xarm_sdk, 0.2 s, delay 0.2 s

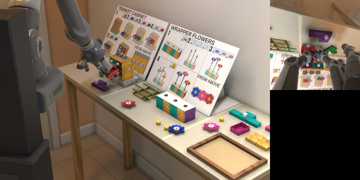R 587 -96 898, 50 -21 -84, 45 89 5, 0, tips 0 -12 175, 30 95 176, 0 8 177, -30 95 176. Base. Camera -1094 -684 1680, 86 23 -45, 25 -97 -2
arm.set_servo_cartesian([586.8, -95.8, 897.9, 176.7, 33.0, 151.2])
arm.set_gripper_position(0)
arm.move_thumb(0.0, -11.8, 175.0)
arm.move_index(30.3, 94.7, 176.2)
arm.move_middle(0.0, 7.7, 177.5)
arm.move_ring(-30.3, 94.6, 176.3)
base.move(0.0, 0.0, 0.0)

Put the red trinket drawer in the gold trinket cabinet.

arm.set_servo_cartesian([592.3, -100.3, 897.8, 176.8, 33.0, 151.2])
arm.move_thumb(0.0, -4.7, 171.9)
arm.move_index(30.3, 93.6, 176.2)
arm.move_middle(0.0, -3.4, 172.4)
arm.move_ring(-30.3, 93.7, 176.7)
